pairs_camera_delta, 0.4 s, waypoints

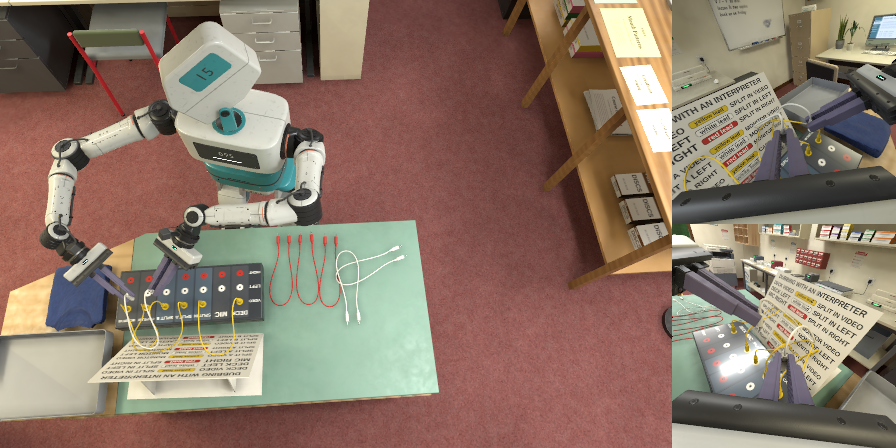R -614 213 1305, 67 70 27, -63 72 -30, 11. L -520 188 1270, -54 82 20, -79 -57 21, 11. Base. Camera 1507, 2 -37 -93

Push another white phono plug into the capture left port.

R: position x=-6 y=-12 z=+76 rotation rx=+0.1 ry=+1.4 rz=+4.5 grip=-11 | L: position x=-31 y=+5 z=+118 rotation rx=+0.1 ry=-2.1 rz=-5.1 grip=-11 | base forward=+0 left=+0 turn_left=+0.0
